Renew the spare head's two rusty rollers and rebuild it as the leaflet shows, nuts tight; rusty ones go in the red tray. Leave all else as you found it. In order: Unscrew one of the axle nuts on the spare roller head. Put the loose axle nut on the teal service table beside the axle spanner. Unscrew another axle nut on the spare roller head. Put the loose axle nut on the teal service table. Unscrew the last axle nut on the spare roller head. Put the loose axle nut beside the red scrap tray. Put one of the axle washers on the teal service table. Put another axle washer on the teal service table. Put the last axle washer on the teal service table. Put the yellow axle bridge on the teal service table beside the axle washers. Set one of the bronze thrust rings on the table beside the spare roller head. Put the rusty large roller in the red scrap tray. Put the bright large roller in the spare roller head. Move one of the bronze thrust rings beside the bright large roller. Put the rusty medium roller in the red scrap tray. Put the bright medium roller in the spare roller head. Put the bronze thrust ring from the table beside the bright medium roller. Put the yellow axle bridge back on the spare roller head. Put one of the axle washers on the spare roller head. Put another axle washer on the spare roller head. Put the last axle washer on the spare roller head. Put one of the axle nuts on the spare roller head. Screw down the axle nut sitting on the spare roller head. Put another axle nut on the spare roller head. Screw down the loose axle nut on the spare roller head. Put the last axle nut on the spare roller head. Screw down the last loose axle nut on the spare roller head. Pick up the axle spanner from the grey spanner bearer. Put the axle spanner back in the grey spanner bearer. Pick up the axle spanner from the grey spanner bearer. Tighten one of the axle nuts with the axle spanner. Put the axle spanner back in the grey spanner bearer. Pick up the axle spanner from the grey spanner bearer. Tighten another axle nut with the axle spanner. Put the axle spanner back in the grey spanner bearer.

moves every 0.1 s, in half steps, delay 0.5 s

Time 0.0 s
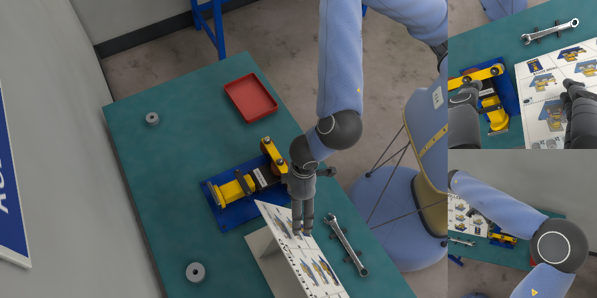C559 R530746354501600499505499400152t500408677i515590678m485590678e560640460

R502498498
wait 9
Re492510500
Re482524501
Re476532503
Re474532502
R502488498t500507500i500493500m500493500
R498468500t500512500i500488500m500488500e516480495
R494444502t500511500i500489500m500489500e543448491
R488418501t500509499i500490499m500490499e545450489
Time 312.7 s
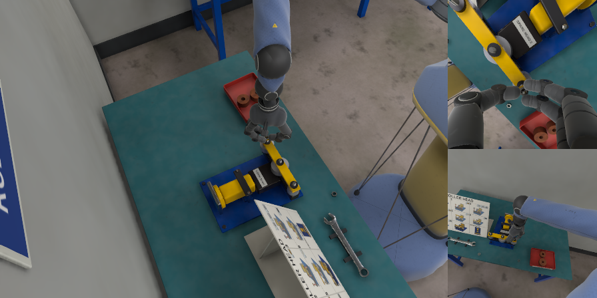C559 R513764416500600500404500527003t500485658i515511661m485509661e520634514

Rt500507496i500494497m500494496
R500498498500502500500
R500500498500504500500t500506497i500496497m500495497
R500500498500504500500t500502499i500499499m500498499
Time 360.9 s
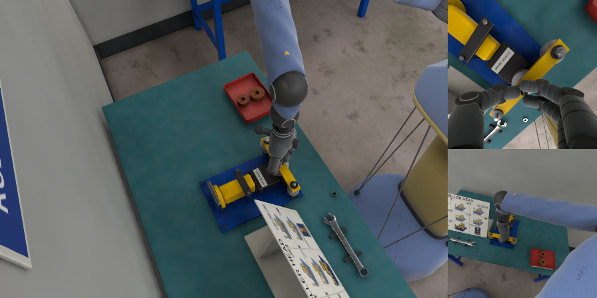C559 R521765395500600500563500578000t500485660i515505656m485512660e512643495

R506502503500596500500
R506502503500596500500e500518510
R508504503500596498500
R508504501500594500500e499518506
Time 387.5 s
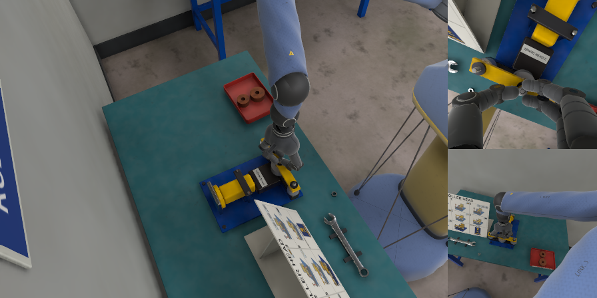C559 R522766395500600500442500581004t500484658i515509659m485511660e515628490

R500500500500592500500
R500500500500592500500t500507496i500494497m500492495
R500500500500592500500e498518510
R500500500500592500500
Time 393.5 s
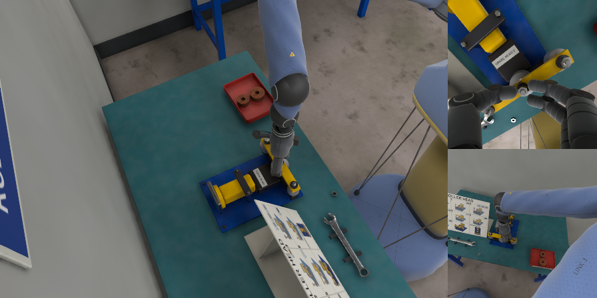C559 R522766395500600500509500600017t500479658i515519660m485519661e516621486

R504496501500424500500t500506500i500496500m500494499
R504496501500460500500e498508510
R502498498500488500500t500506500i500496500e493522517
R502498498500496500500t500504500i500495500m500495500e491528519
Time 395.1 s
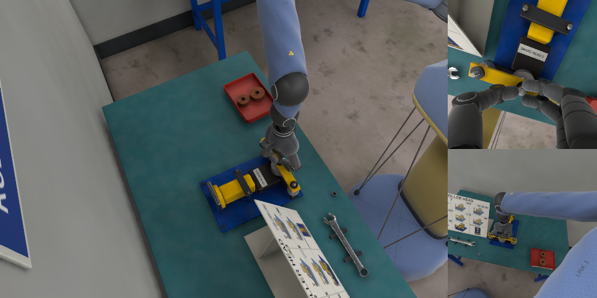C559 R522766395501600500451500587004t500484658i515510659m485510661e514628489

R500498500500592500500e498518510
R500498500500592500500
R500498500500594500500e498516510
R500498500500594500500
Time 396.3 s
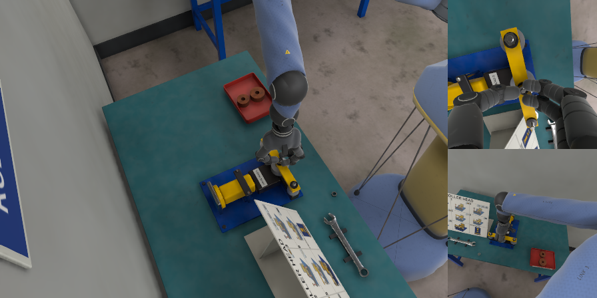C559 R521766395500600500600500495003t500485658i515510660m485511661e513636494

R504498501500592500500e499516508
R504498499500592500500
R504498499500592500500e498514510
R504498499500592500500
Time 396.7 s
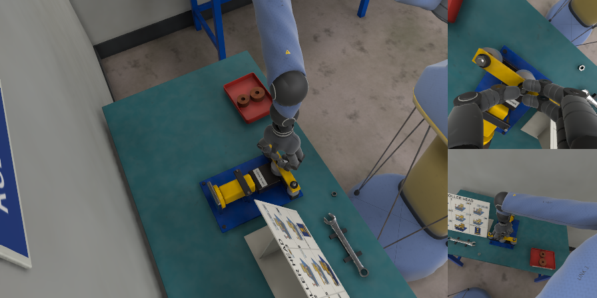C559 R522766396500600500573500432003t500485658i515510660m485511661e513639495

R504498499500592500500
R504498499500592500500e499512508
R505498497500592500500
R503498496500592500500
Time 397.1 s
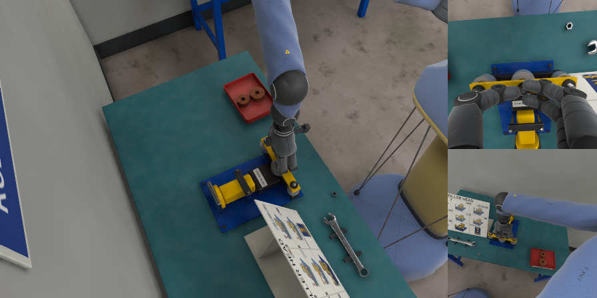C559 R522766396500600500511500401003t500485658i515510660m485511661e512642496

R503498496500586500500t500505498i500496498m500494496e499512508
R503498496500554500500t500502499i500499499m500498499e501494504
R503498496500522500500t500499500i500501500m500501500e502486500
Rt500498500i500503500m500503500e502482498
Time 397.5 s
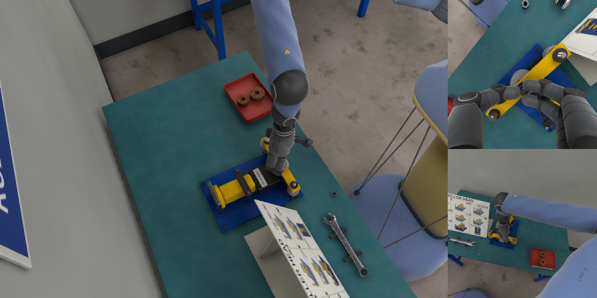C559 R522766396500600500443500418003t500485658i515510660m485511661e512644496

R502498498500502500500t500496500i500504500m500504500e503484496
R504498501500502500500t500495500i500505500m500505500e504490503
Rt500495500i500507500m500507499e503496507
R502496498t500498500
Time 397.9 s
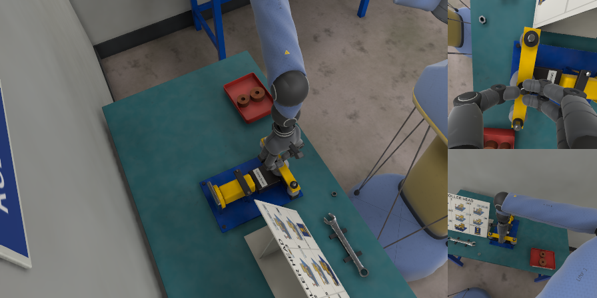C559 R522766396500600500410500456003t500484658i515510660m485511661e512644496

hold
R502498498500494500500t500501500m500501500
R502498500500460500500
R502498500500426500500
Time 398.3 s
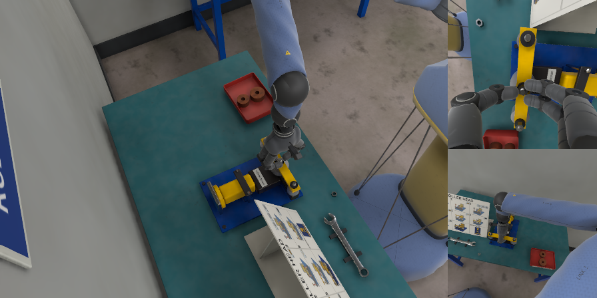C559 R522766396500600500409500458012t500480658i515514660m485515661e512641495

R502496500500412500500e502492498
R502498500500408502500
R502498500500408502500e504486501
R502498500500408500500
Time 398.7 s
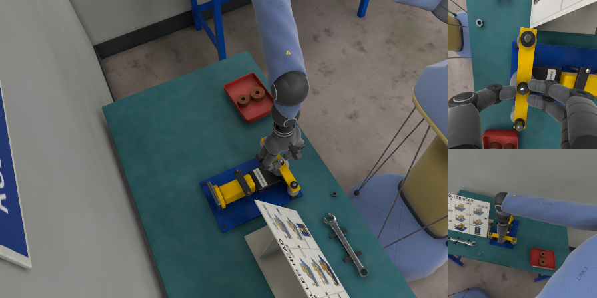C559 R522766396500600500412500453017t500479658i515519660m485519660e512640495

R502496498500408500500
R502496498500410500500e502490498
R500498498502410500500
R500498498500408500500e503488496
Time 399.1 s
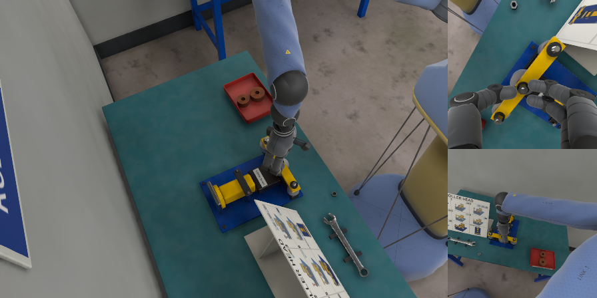C559 R522766396500600500461500408017t500479658i515519660m485519660e513638495

R502498498500408500500
R502496500500408502500e504486499
R500498500500408502500
R501498496500410500500
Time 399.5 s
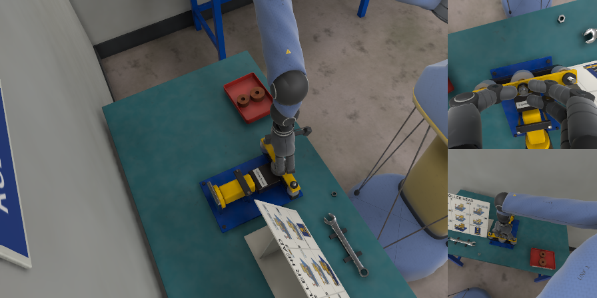C559 R522766396500600500530500404017t500479658i515519660m485519660e513635493

R503498496500410500500e503486494
R502498498500408500500
R502496498500408500500
R503496496500408500500e503486494
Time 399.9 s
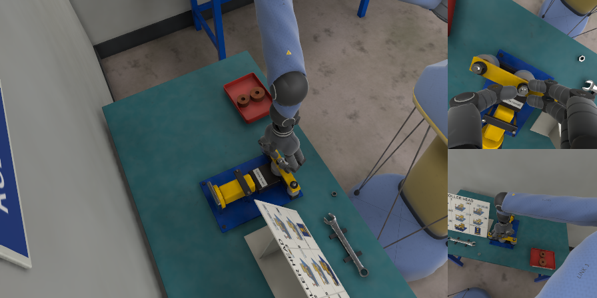C559 R521766396500600500585500447017t500479658i515519660m485519660e514631492

R503498496500410502500
R505498497500410502500e503486492
R504498499500408500500
R502496498500408500500e503486494
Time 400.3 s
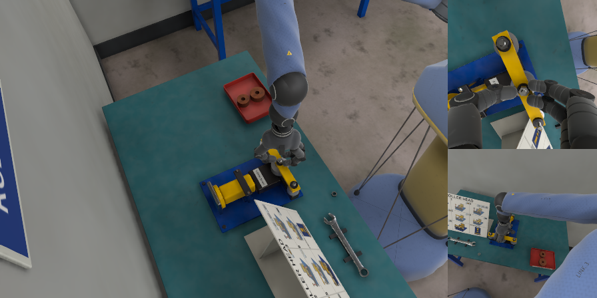C559 R521766396501600500599499515017t500479658i515519660m485519660e515628490

R504498499500410500500
R504498499500410500500e503486492
R504498499500408500500
R504496499500408500500e505486495
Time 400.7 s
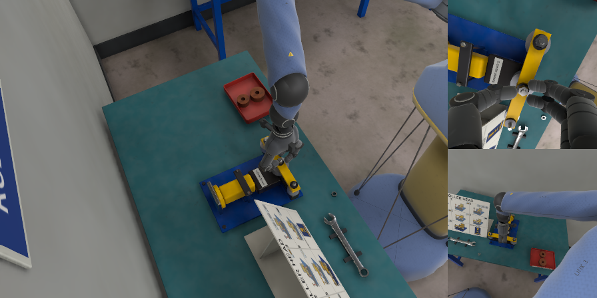C559 R521766395500600500566500575017t500479658i515519660m485519660e516624488

R504498499500408500500
R504496499500410500500e505486495
R504496499500410500500
R504498501500414500500t500504500i500496500m500496500e503490494
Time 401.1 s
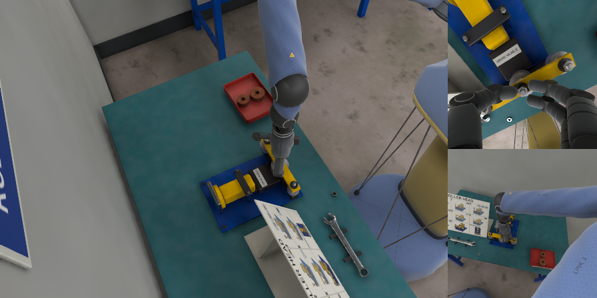C559 R522766395500600500501500600017t500479658i515519660m485519660e516620485

R504498501500446500500t500505500i500495500m500495500
R504496499500480500500t500505500i500495500m500495500e494518513
R502498498500494500500t500504500i500495500m500495500
R502500500500496500500t500503500i500495500m500495500e493526519
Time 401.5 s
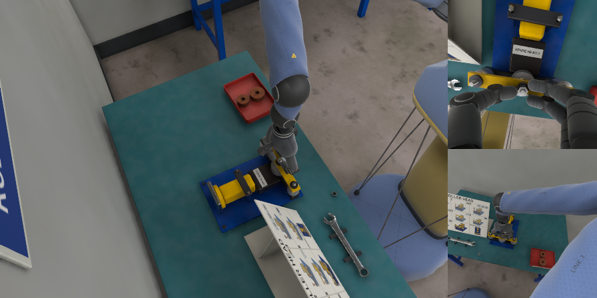C559 R522766395500600500436500577017t500479658i515519660m485519660e518617483

R502498498500496500500t500498500i500495500m500495500e492528521
R502498498500496500500t500498500i500495500m500495500e491530519
Rt500501499i500499499m500499499e491528517
R502500498500504502500t500504498i500498498m500498498e493526515
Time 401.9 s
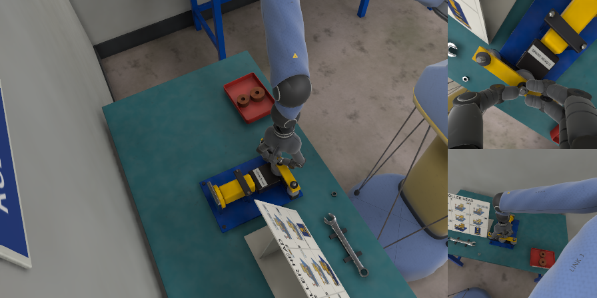C559 R522766395500600500414500551008t500484658i515514660m485514660e517618484

R502500498500536502500t500506498i500497498m500497498
R503498496500570500500
R500498498500586500500m500496498
R500498498500590500500t500505498i500496498e496516510
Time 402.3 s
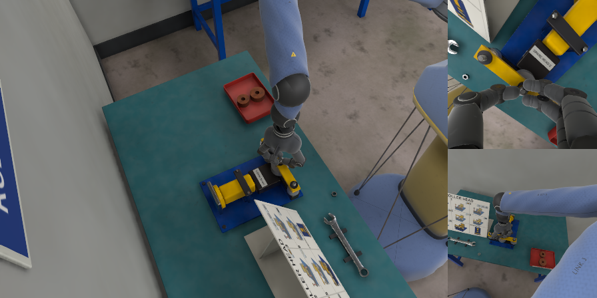C559 R522766395500600500412500548004t500483659i515510661m485510661e516623487

R500498498500590500500m500495497
R498498498500590500500
R498498498500590500500t500506497i500495497m500494497
R498498500500590500500e497518506
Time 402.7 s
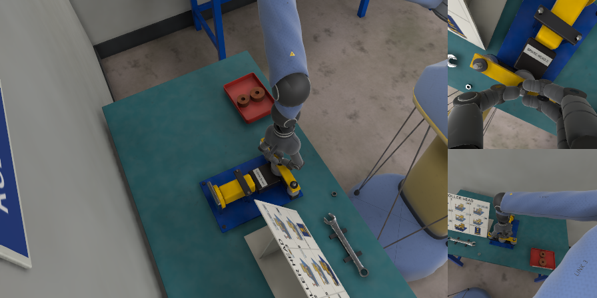C559 R522766395500600500434500576003t500485658i515510660m485510660e515627489

R498498500500590500500t500508496i500494497m500493496
R500498500500590500500
R500498500500590500500e498516510
R500498500502588500500t500509495i500493496m500492495
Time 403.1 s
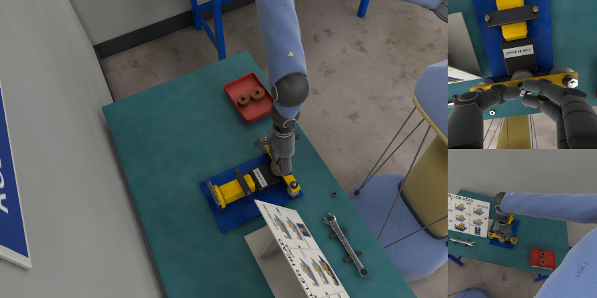C559 R522766395500600500498500600003t500485658i515510660m485511661e514631491

R500498500502588500500
R500498500500590500500i500492496m500491495e498518514
R502498502500590500500
R502498502500588500500t500510494i500491495m500490494e501504504
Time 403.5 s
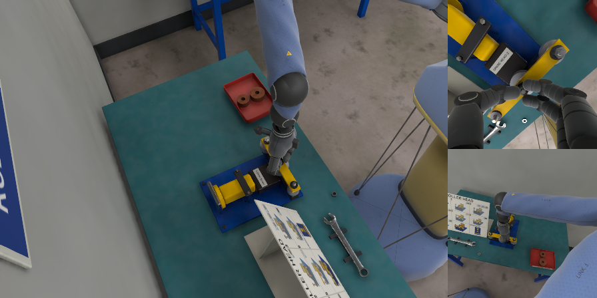C559 R522766395500600500562500578003t500485658i515510660m485510661e513634493

R502498502500588500500e504494503
R502498500500588502500
R502498500500590500500
R502498500500590500500e498514510
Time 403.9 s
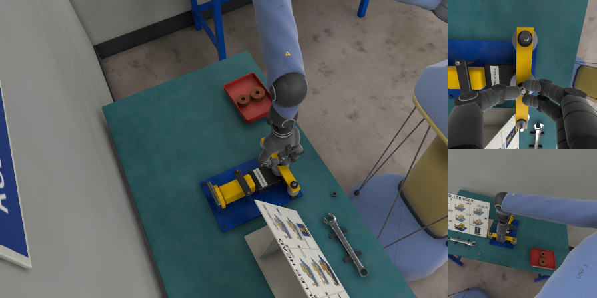C559 R521766395501600500598499521003t500485658i515510660m485511661e513637494

R502498500500588500500
R504498499500588500500
R504498499500590500500e497518504
R502498498500590500500
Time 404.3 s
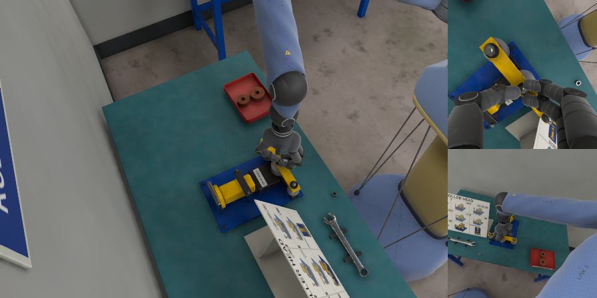C559 R521766396500600500589500455003t500485658i515510660m485511661e513638495

R502498498500588500500e499514506
R502498498500586500500
R502498498500574500500
R502498498500558500500e499508504
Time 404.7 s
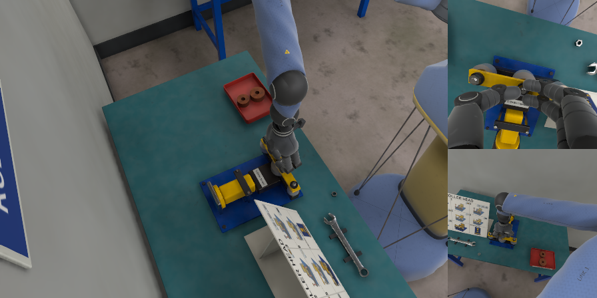C559 R522766396500600499540499408003t500485658i515510660m485511661e512641496

R502498498500552500500
R503498496500552500500t500511494i500490495m500489494
R503498496500552500500
R503498496500548500500t500508496i500493496m500491495e502490500
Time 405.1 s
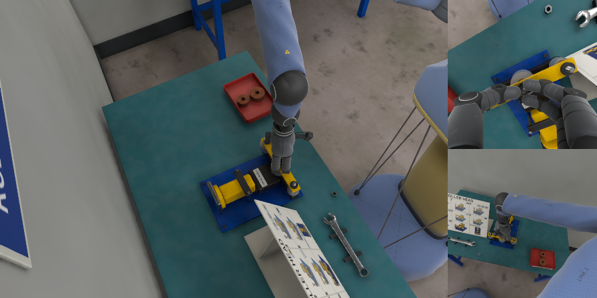C559 R522766396500600500475500403003t500485658i515510660m485511661e512644497

R502496498500530500500t500503498i500498498m500497498
Rt500499500i500501500m500501500
Rt500498500i500503500m500502500
R502496498t500496500i500505500m500504500
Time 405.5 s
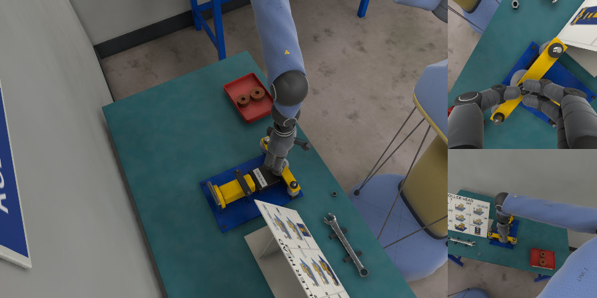C559 R522766396500600500438500421003t500485659i515510661m485511661e512645497

R502496498t500495500i500506500m500505500
Rt500494500i500509500m500509499
Rt500496500m500507499
hold
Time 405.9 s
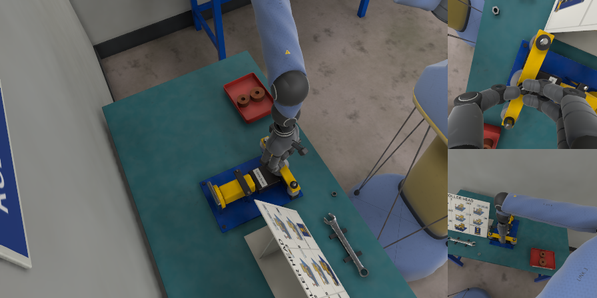C559 R522766396500600500425500434004t500485659i515510660m485511661e512643496

R502496498m500501500
hold
hold
hold
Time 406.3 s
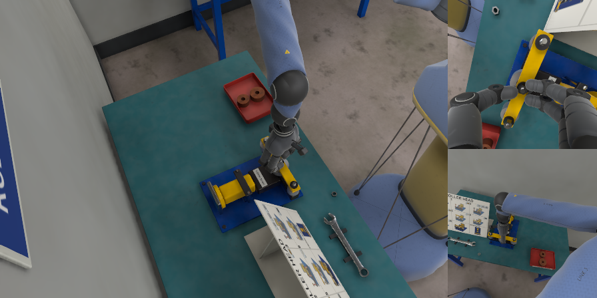C559 R522766396500600500425500434016t500479659i515517661m485518661e512643496

R504484499t500495500i500506500m500506500
R507472497
R524472490500494500500
R542478481502482500500t500498500e498482479
R547484478502452500500e497480469
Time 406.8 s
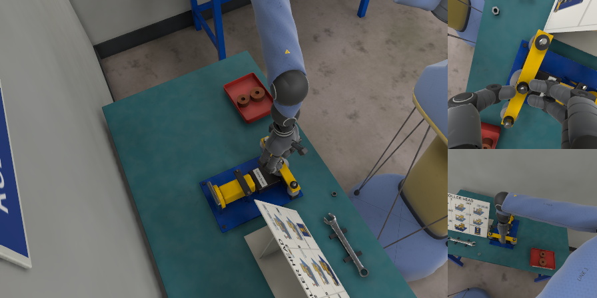C559 R522766396500600500425500434021t500477659i515521661m485520660e512643496

R545492477500424500500e499484473
R544496479500412500500e498488477
R540496483500412500500e498490475
R540498483500412500500e496496475
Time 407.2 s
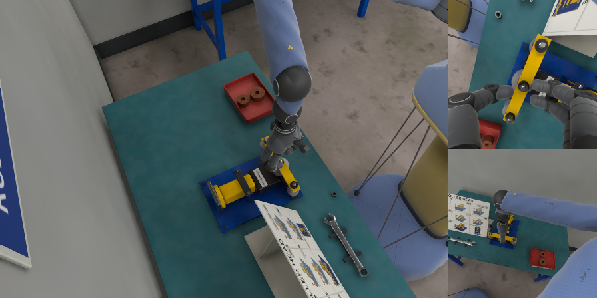C559 R525761395500600500428500431031t500473659i515526661m485526660e512639494

R540498483500410498500e496498475
R540498481500410498500e499492473
R540498481500412500500e499490471
R540498483500412500500e499492471
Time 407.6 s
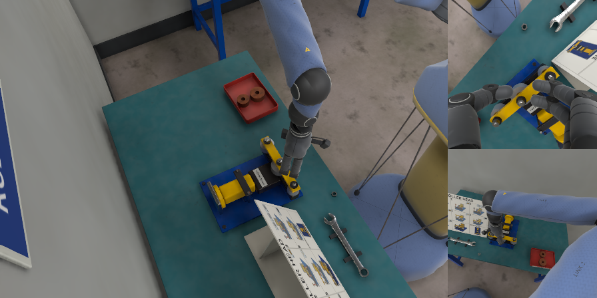C559 R535760390499600500477500403032t500472659i515527661m485526660e512635486

R540498483500412500500e499494471
R540498483500410500500e499496469
R540498481500410500500e500496467
R540504479500412500500e498498465
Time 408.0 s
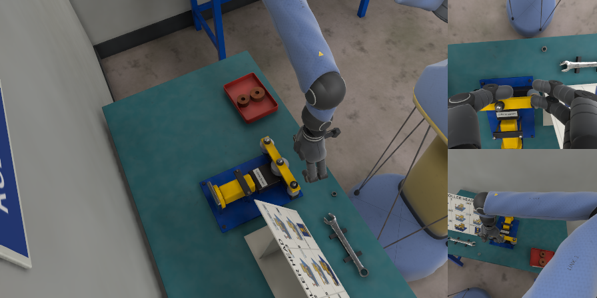C559 R543760386500600500544500410032t500472659i515527661m485526660e511632479

R542512479500412500500e497504461
R546528480500414500500e494516452
R547546478500420500500e492530444
R540566481500448500500
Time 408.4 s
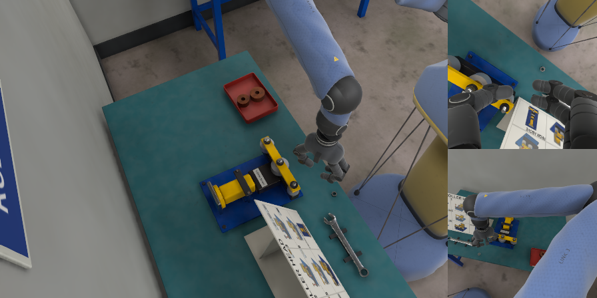C559 R551760382500600500591500459032t500472659i515527661m485526660e511630470

R529576485500480500500
R520568491498494500500
R515548495
R511522498
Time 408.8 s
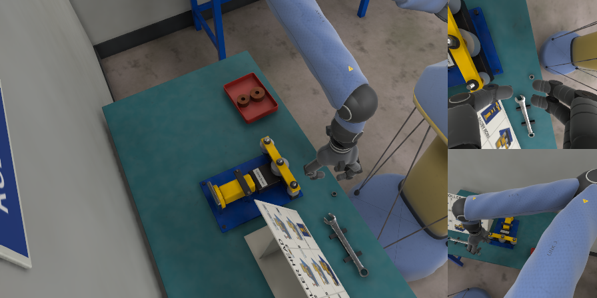C559 R560765377500600500597500524032t500472659i515527661m485526660e510633457

R506504499500502500500
hold
hold
R500516502500496500500t500505500i500495500m500495500e497510508
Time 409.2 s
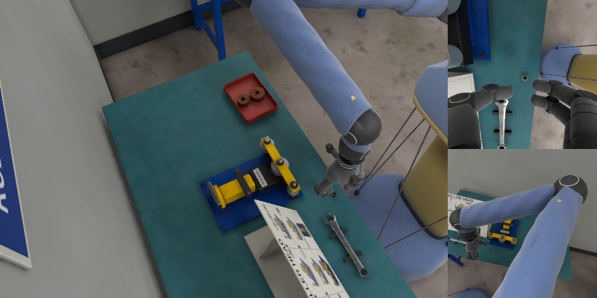C559 R566781375500600500591500541032t500472659i515527661m485526660e508646449

R497534508500492500500t500504499i500497499m500497499
R497542508500492500500t500504500i500496500m500497500
R499540504500494500500t500503499i500497499m500498499
R502534502t500506497i500494497m500494497
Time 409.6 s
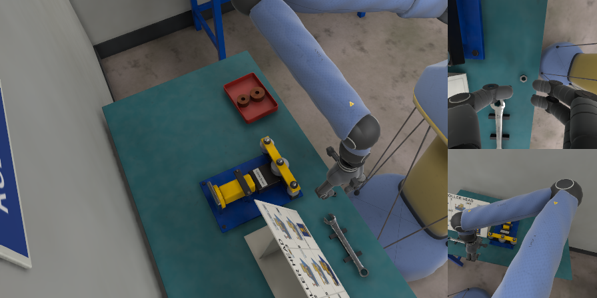C559 R567782374500600500592500540032t500472659i515527661m485526660e508646449

R502524500t500499499i500498499m500499499
R502512498t500502499i500496499m500496499
Rt500497502i500502502m500502502
hold
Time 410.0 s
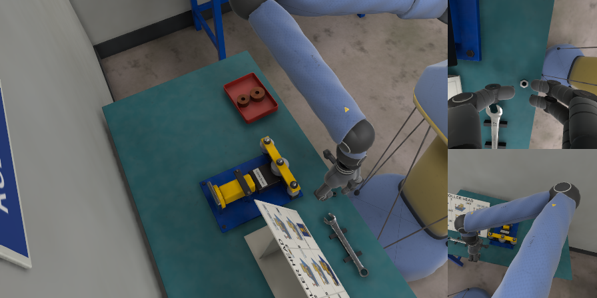C559 R565790376501600500589499545024t500476658i515523660m485523660e506653449

Rt500502501i500497501m500498501
Rt500505500i500495500m500496500
Rt500505500m500495500
Rt500504500i500495500m500495500
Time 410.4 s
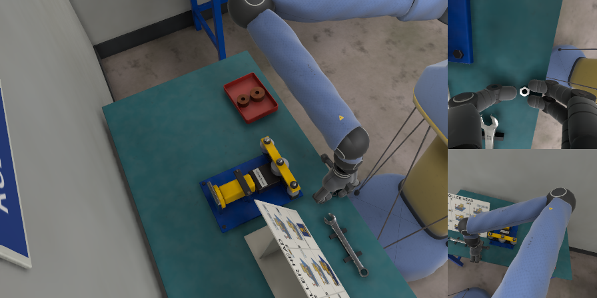C559 R565795376501600500589499545018t500479657i515519659m485520659e506656449

Rt500503500i500495500m500495500
Rt500503500i500495500m500495500
Rt500503500i500495500m500495500
Rt500504500i500495500m500495500
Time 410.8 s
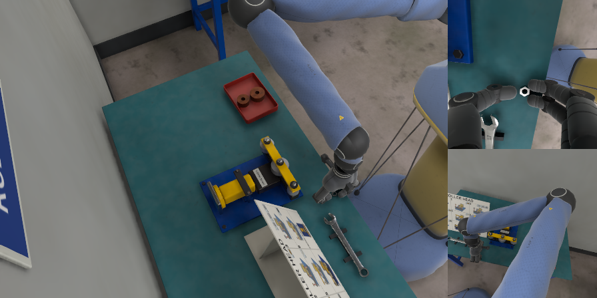C559 R565795376501600500589500545014t500481658i515517660m485518660e506656449

Rt500499500m500495500
R502500498t500503498i500497498m500497498
Rt500508495i500494496m500494496
Rt500512492i500492494m500492494
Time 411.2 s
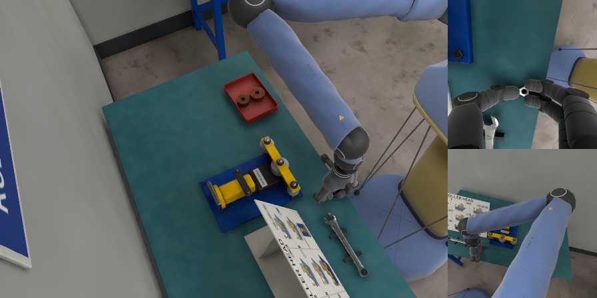C559 R565795376500600500589500545005t500484658i515512660m485513660e506656449

Rt500511493
Rt500512494i500490495m500490495
Ri500490494
hold
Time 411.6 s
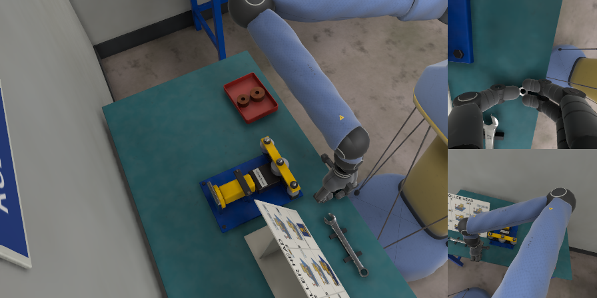C559 R565795376501600500589500545003t500485658i515510660m485511660e506656449

hold
R502488498
R502474500
R500460500e504464511
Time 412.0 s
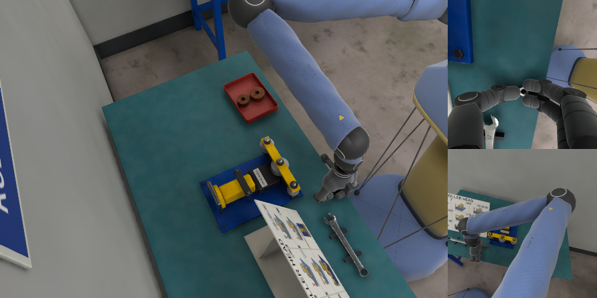C559 R565795376501600500589500545003t500485658i515510660m485511660e506656449

R496448499
R490426498
R486408500500496500500
R480402499500480500500m500489493e517422542
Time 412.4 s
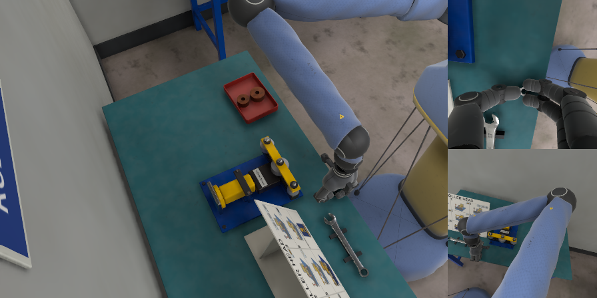C559 R565792376501600500589500545003t500486658i515510661m485511661e506654449

R476410498502462500500e517422540
R472434497502440500500e514444537
R468460498502422500500e511464528
R468478498500416500500e508480526
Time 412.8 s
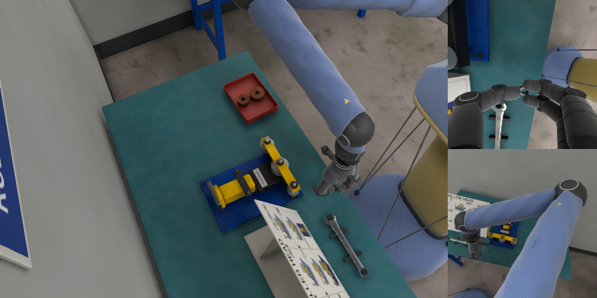C559 R563777376500600499589500546002t500486658i515510661m485511661e508641455

R470486497500416500500e504486521
R474492499500416500500e503492519
R474494499500414502500e503492515
R474496497500414502500e504490513
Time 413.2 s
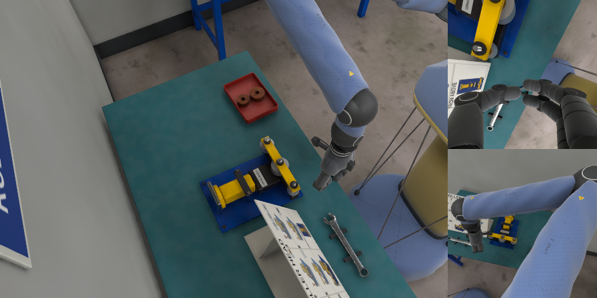C559 R556762376500600500561500580002t500486658i515510661m485511661e512628461

R474496497500416500500e504490511
R474498499500416500500e504492513
R474498499500416502500e504492511
R474498499500416502500e505492509
